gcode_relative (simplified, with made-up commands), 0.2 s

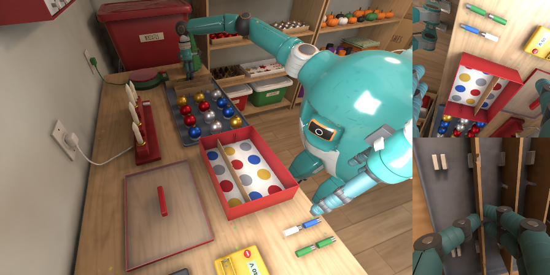R 458 -622 50, 0 17 -99, -1 99 17, 0, tips 0 -9 146, 12 7 147, -12 8 147. L 370 252 221, 9 -24 -97, 95 33 1, 126, tips 0 75 145, 12 -74 147, -12 -74 147. Base. Camera 655 364 534, -20 -70 -69, -95 30 -4

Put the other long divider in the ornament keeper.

T1 G91 G1 X0.0 Y-0.1 Z6.0
T1 M100 (thumb) 0.0 5.5 -2.4
T1 M100 (index) 0.0 -3.2 -1.5
T1 M100 (middle) 0.0 -4.5 -2.7
